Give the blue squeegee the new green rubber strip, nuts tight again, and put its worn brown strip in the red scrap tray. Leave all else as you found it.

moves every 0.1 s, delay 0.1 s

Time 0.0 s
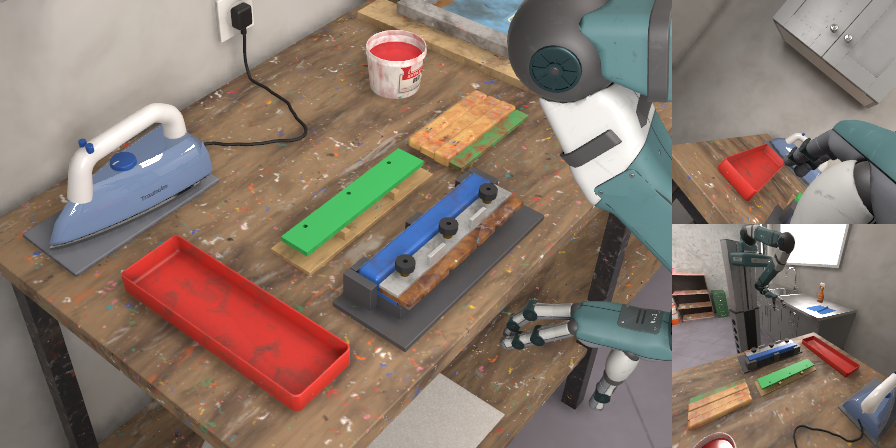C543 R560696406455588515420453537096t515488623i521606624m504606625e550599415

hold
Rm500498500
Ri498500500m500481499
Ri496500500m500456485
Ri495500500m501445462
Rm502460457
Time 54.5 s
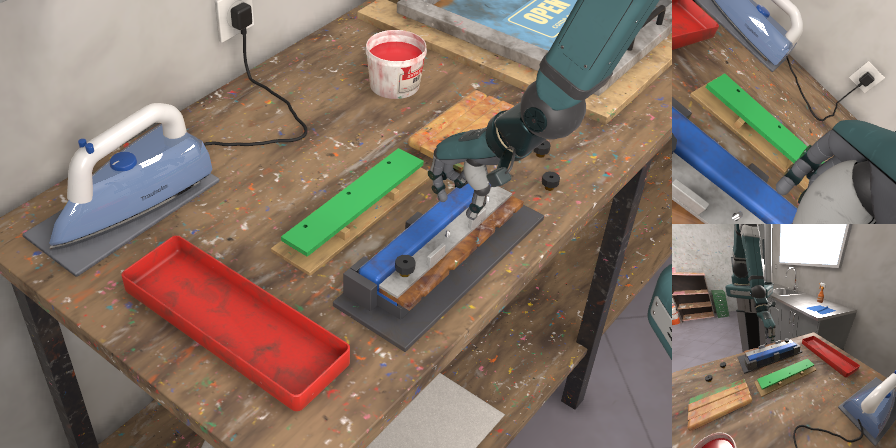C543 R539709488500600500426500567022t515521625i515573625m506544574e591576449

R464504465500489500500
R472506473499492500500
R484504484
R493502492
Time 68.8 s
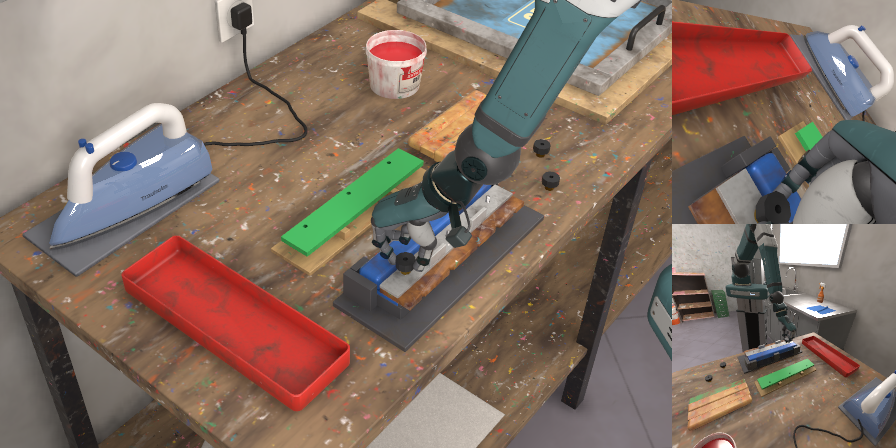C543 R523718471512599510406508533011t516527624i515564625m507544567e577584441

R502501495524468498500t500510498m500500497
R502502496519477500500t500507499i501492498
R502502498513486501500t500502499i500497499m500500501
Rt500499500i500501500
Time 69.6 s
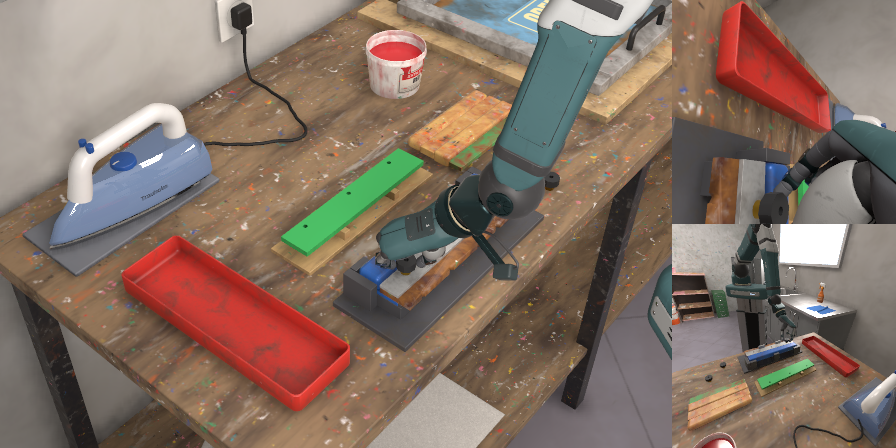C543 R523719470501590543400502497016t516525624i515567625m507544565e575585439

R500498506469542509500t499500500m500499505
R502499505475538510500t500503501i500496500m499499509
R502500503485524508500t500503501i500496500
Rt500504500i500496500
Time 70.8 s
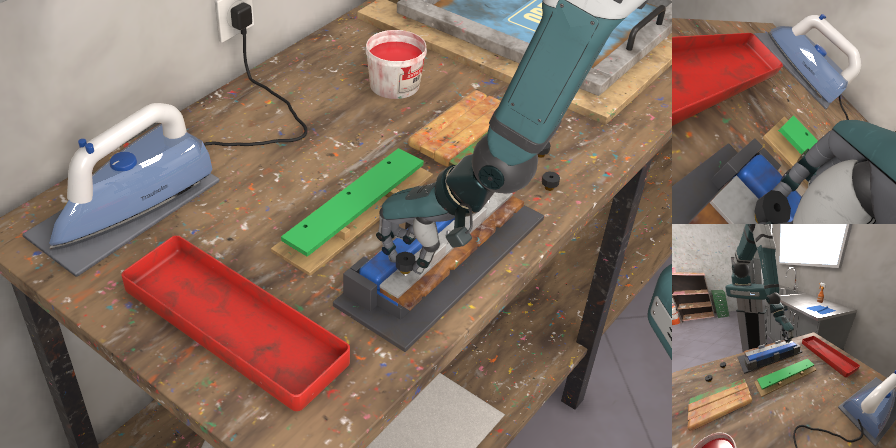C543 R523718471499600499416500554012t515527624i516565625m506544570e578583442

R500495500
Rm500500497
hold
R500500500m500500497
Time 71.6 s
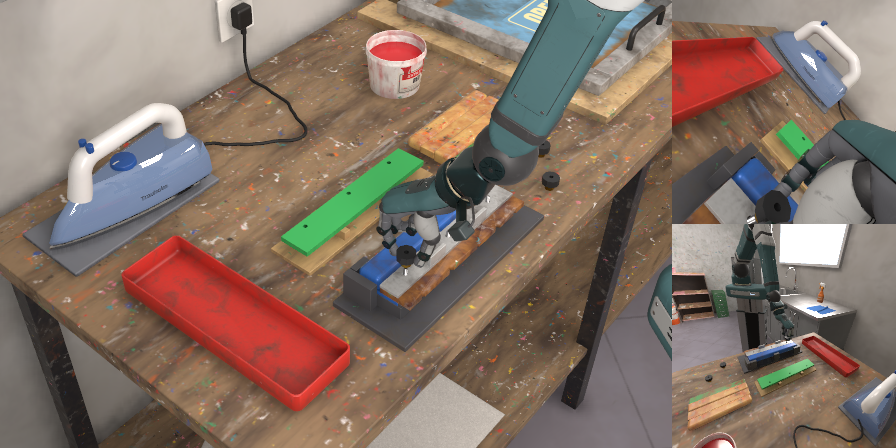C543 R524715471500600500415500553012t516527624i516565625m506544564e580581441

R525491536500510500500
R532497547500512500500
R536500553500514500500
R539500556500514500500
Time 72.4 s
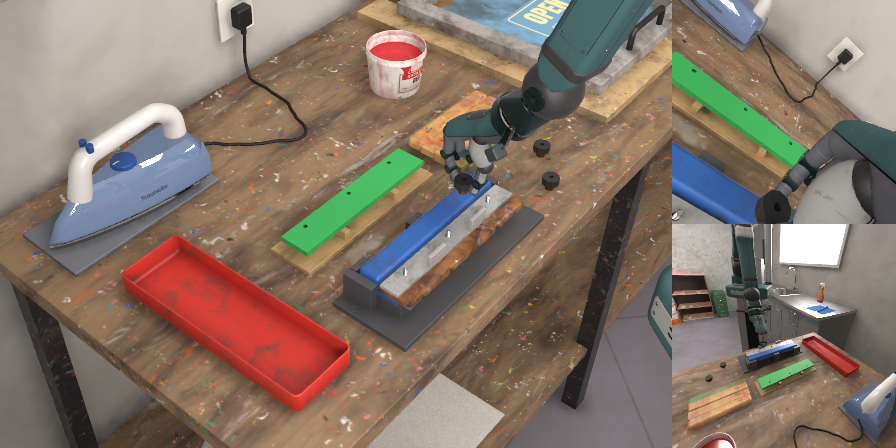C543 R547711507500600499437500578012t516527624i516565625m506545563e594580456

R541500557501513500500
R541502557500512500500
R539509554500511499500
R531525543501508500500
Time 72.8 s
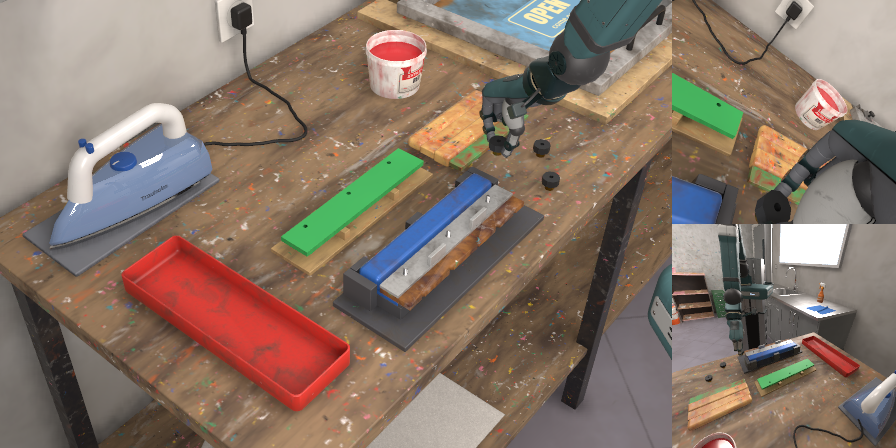C543 R562711530500600499452500588012t516527624i516565625m506545563e603584466

R521540529501506500500
R511544515
R505539505
R502530500
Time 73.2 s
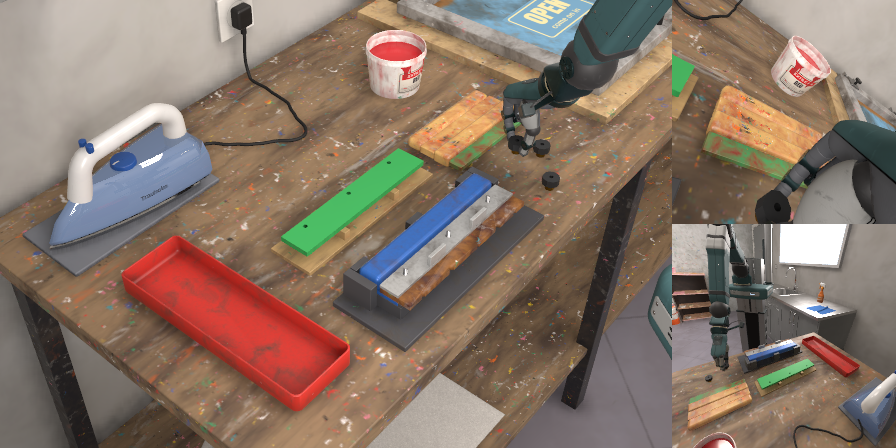C543 R571724543500600499461501592012t516527624i516565625m506545563e605596476

R501520500t500509498i501492498
R500510500t500503499i500497499
R500504500t500499500i500501500
Rt500497500i500503500
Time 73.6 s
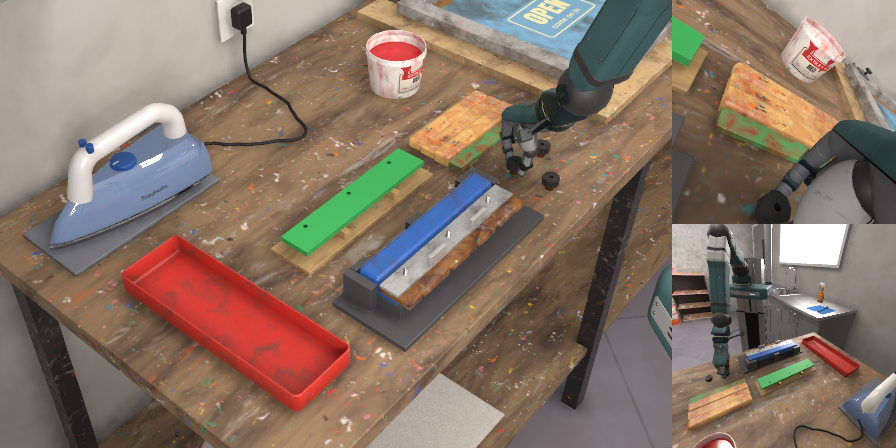C543 R572734543500600500460500592013t515527624i515565625m506545563e604604479

Rt500495500i500505500
Rt500491500i500509500m500499505
Rt500494500i500507500m500498507
Rm500498507
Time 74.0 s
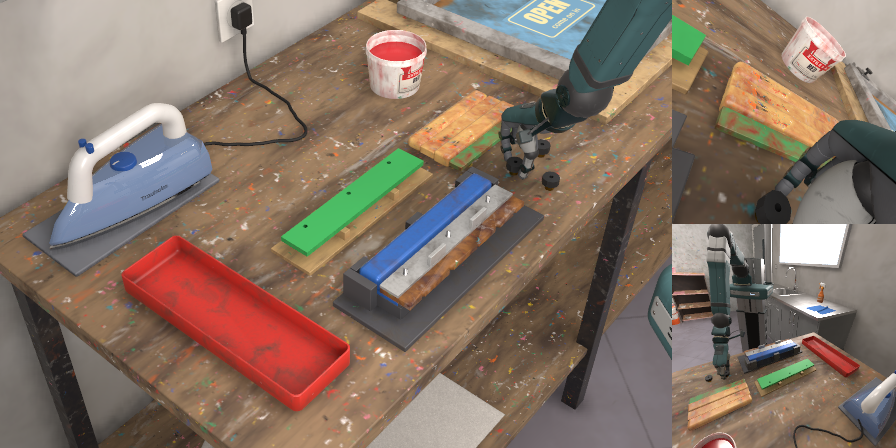C543 R572734543500600500460500592021t515522624i515571625m506544564e604604479

Rm500500506
Rm500501504
Rm500501503
hold
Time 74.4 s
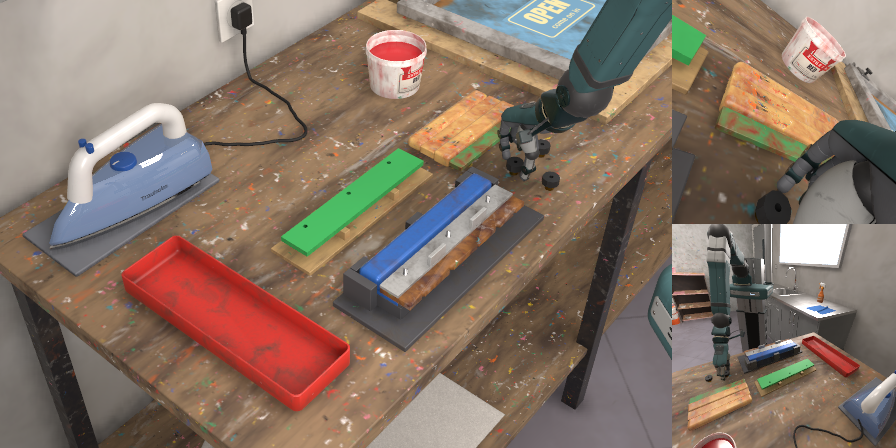C543 R572734543500600500460500592026t515518624i515575625m506543573e604604479

hold
R500490500t500490500i500510500
R500479500
R500470500
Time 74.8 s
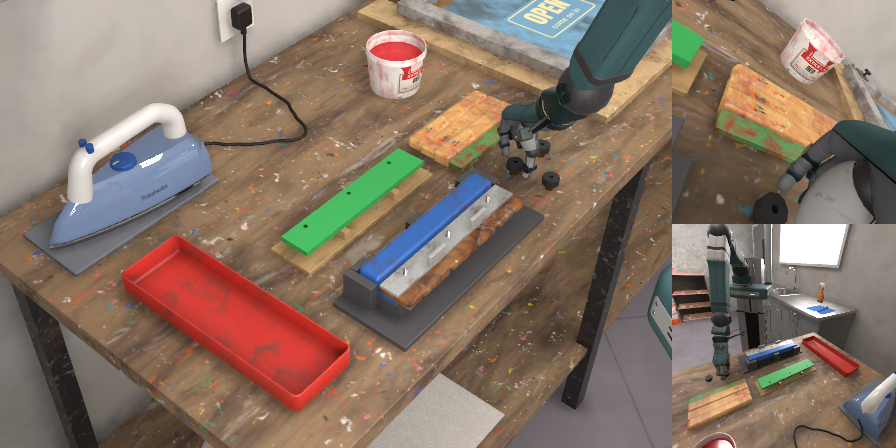C543 R572731543500600500460500592034t515514624i515581625m506543574e604603479

R500468499
R500470500
R500474500
R500485500
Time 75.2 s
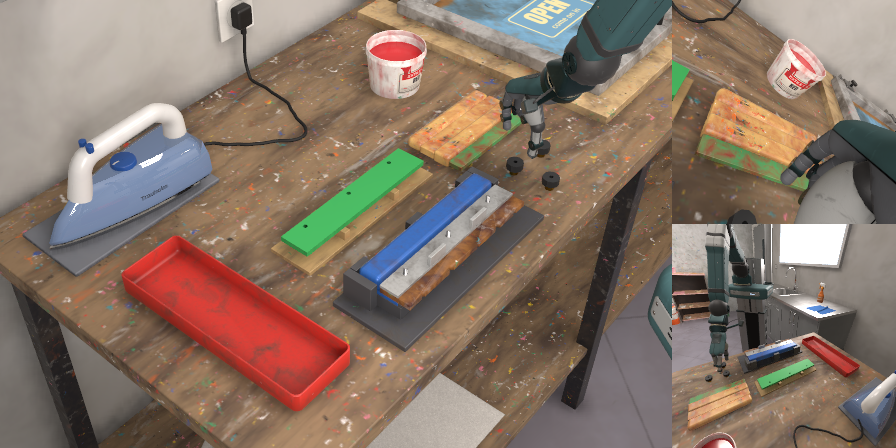C543 R572719543500600500460500592041t515508624i515585625m506543574e606593474

R500494500
hold
hold
Rt500499500i500501500m500500501
Rt500495501i501506501m499501512
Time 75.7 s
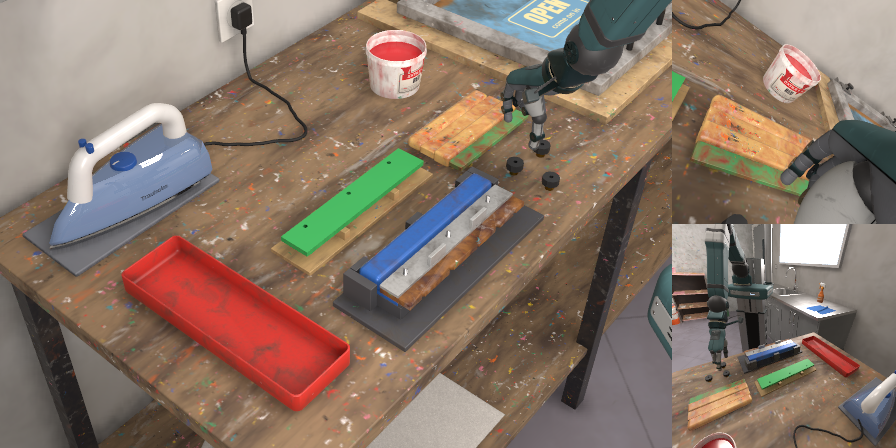C543 R572716543500600500460500592041t515508624i515585625m506543574e606590473

Rt500488500i503514500m499511532
Rt500484499i505517499m498539546
Rt500485498i505513498m499559536
Ri502506499m499543518
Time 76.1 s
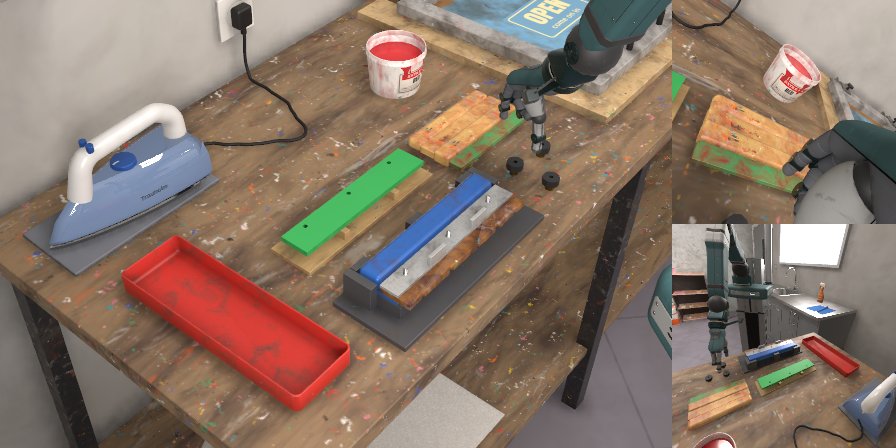C543 R572716543500600500460500592065t515497625i518599626m505555608e606590473

Ri501502499m500525502
Rm500511499
hold
R498497497t500512501i500485501m500488500
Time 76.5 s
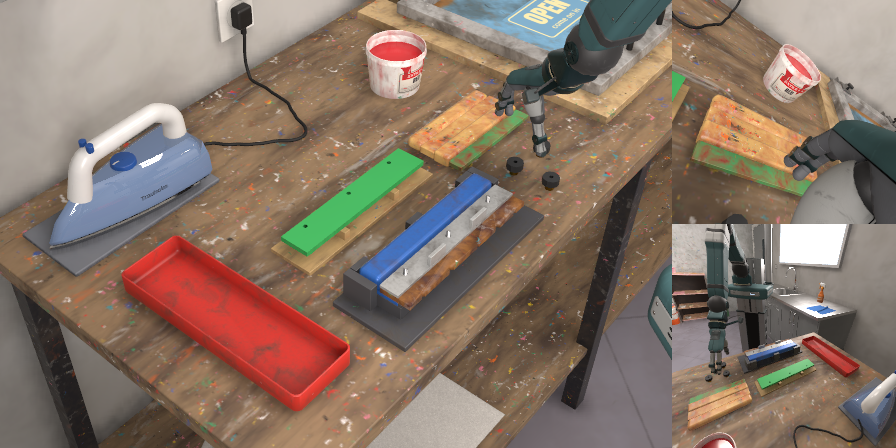C543 R572716543500600500460500592096t515488623i521605624m504603625e606590473

R495491491500499500500i500483501m500488500
R490489482501497500500t500514501i500486501m500488500
R484491472501495501500t500513500i500487500m500488500
R479496462501494501500t500513500i500487500m500488500
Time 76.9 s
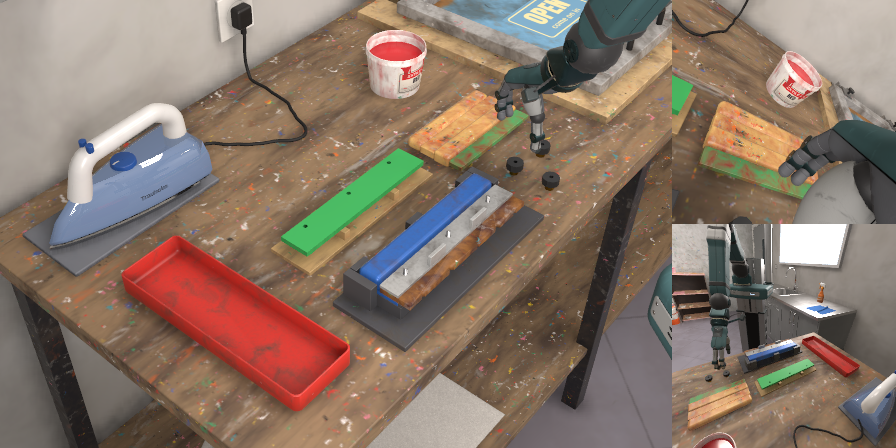C543 R570713540499600501459499591076t515500624i521589625m504593625e606587470

R474499456501493502500t500512500i500488500m500488500
R471500451501491502500t500511500i500488500m500488500
R470500448501490502500t500510500i500490500m500488500
R469500448501490502500t500510500i500495500m500493500
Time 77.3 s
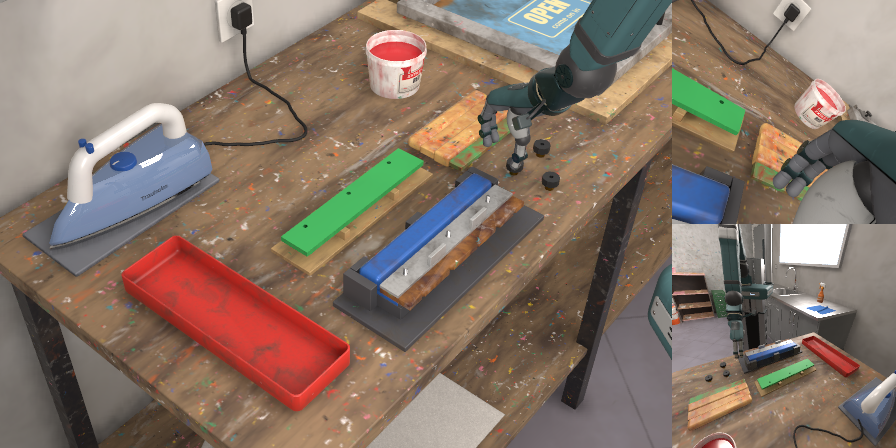C543 R560713522497600502450497586046t515515624i521574625m504577625e601583464

R469501447501490502500t500508500i500497500m500495500
R469500447501489503500t500503500m500497500
R469500447501488503500m500499500
R470500449501489502500t500504499i500496499m500498499
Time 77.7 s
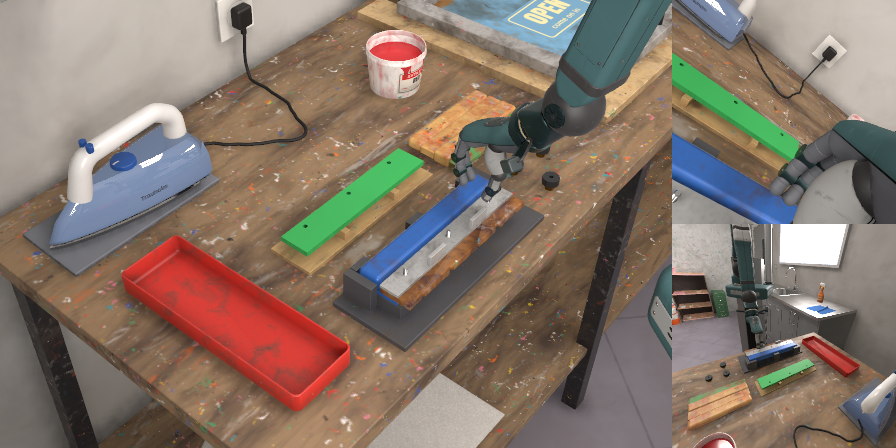C543 R548712501494600504437493578028t515525625i521567625m504569625e593580455

R473501454500490502500t500501500i501500500m500499500
R477503461500491502500t500504499i500498499m500498499
R482506469500493502500t500500501i500502500m500500501
R487507479500495501500
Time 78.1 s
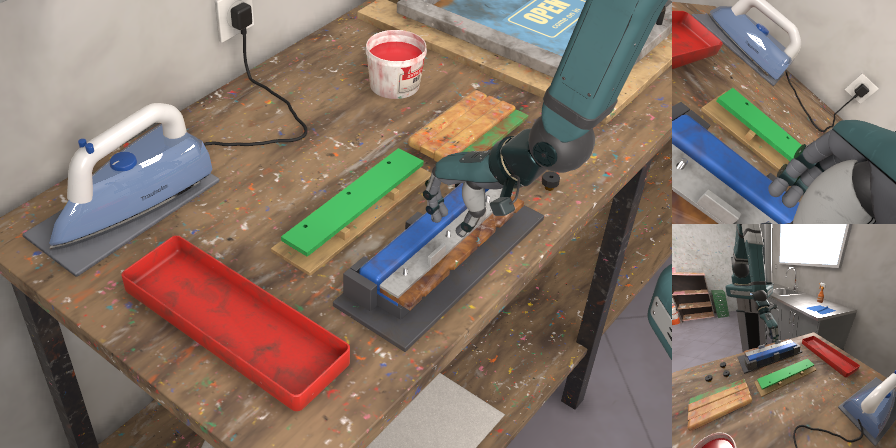C543 R538713483490599504427490567025t515527624i521566625m504567625e587579448

Ri500502501
Rt500499500
Rm500500499
hold
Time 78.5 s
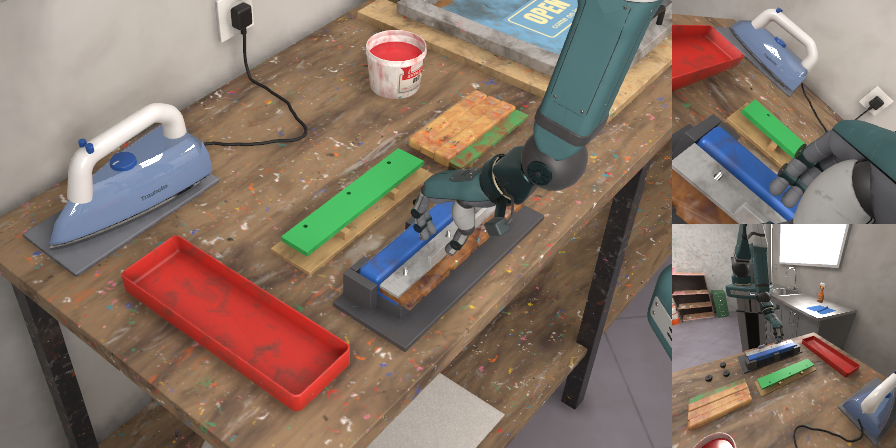C543 R535715478489599504424490564026t515526625i521567626m504568626e584581446

hold
hold
R499500500
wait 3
R501507499
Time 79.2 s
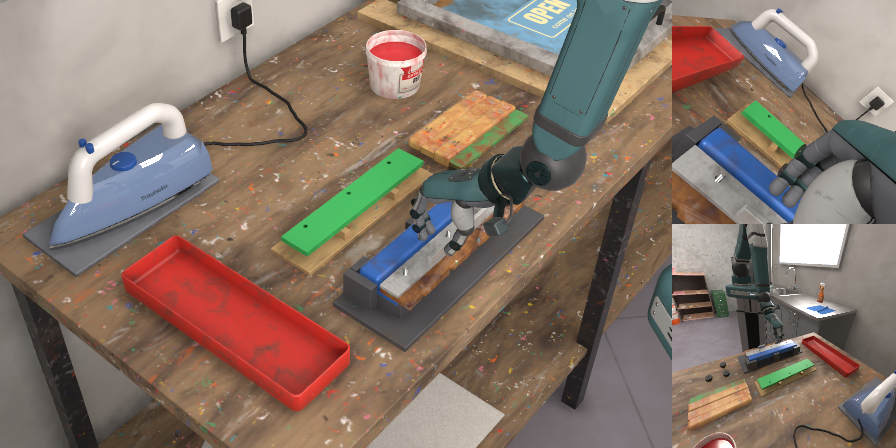C543 R534715478489599503424490564027t515526625i521567626m504568625e584581446

R501515499t500506500i500494500m500496501
R501517499
R501513500t500506500i500494500m500495500
R501507500t500506500i500494500m500494500
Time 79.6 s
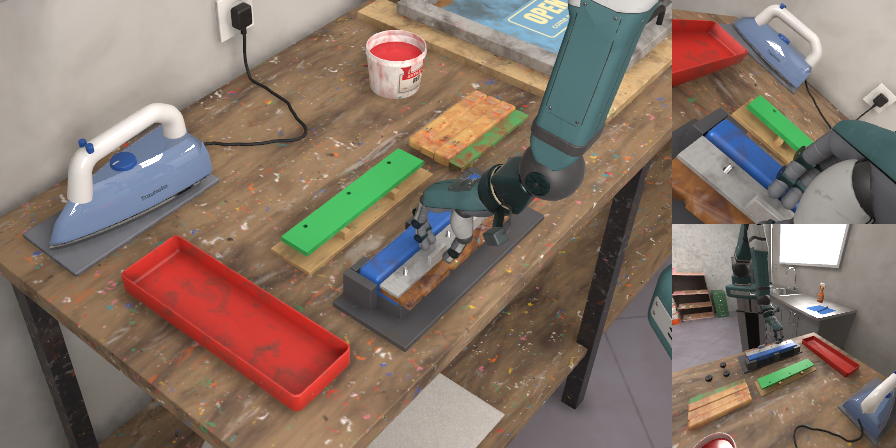C543 R535719477489599503424490564019t515530625i521563626m504565626e581584448

Rt500505500i500494500m500494500
Rt500506500i500494500m500494500
Rt500506500i500493500m500494500
Rt500506500i500494500m500494500
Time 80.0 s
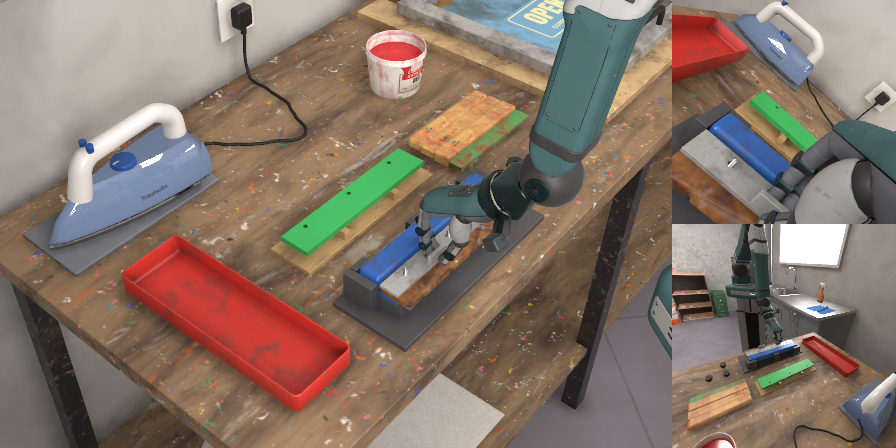C543 R535721477489599504424489564005t515537625i521556626m504557626e580586449

Rt500501500i500498499m500497500
Rt502521491i499485493m500494496
Rt505539479i497474486m500488493
Rt508550466i496466478m501484490
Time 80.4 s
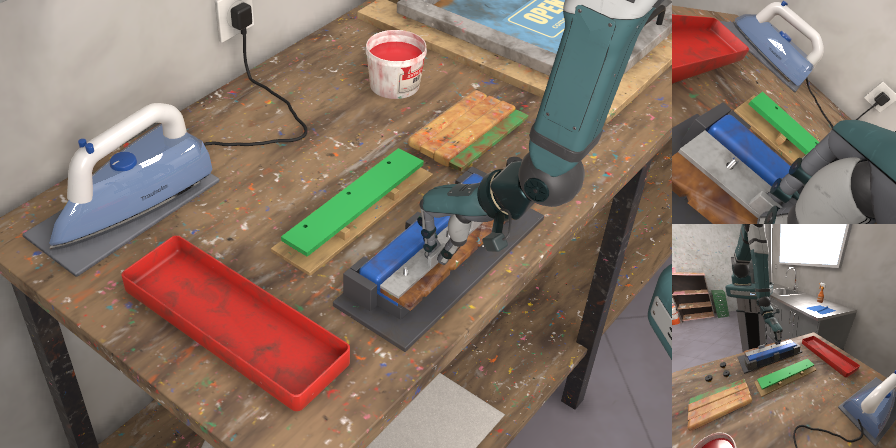C543 R535721478489599504424489564001t515538625i521554627m504555626e580586449

Rt508548467
Ri496465478
Rm502484491
hold
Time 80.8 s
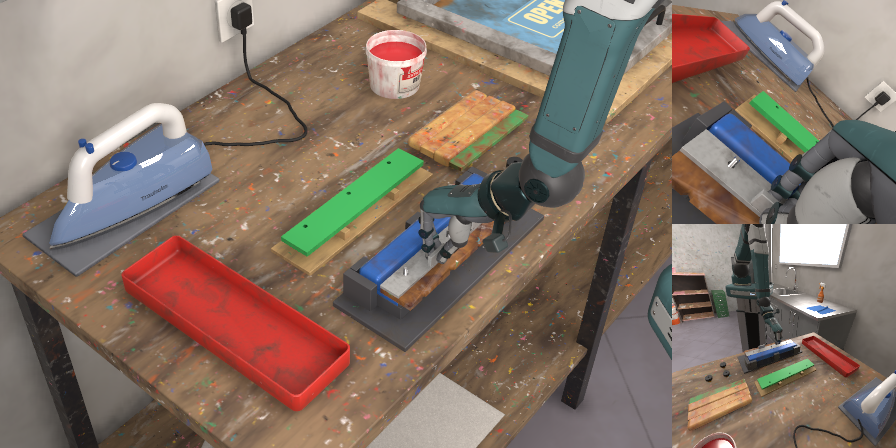C543 R535721477489599503424490564000t515540624i521553626m503554625e580586449

R500496500
R500492500
R501487501
R501485501
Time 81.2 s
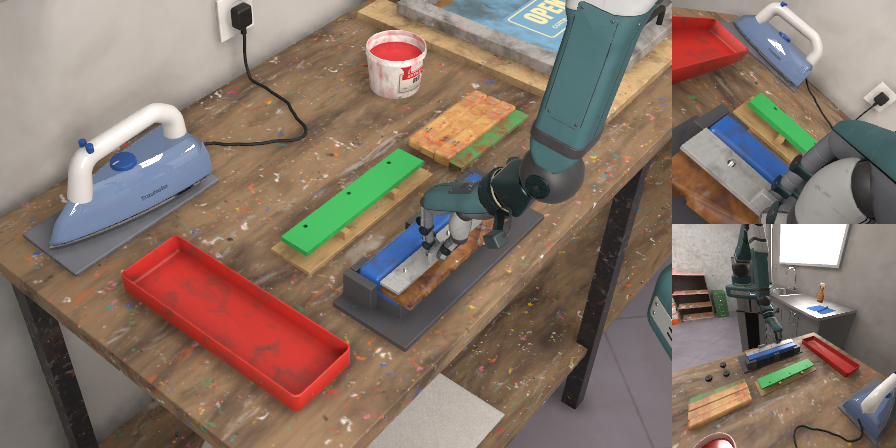C543 R535719478489599503424490564000t516540624i521554626m507554625e581585448

R501483500
R500483500
R500489501
hold
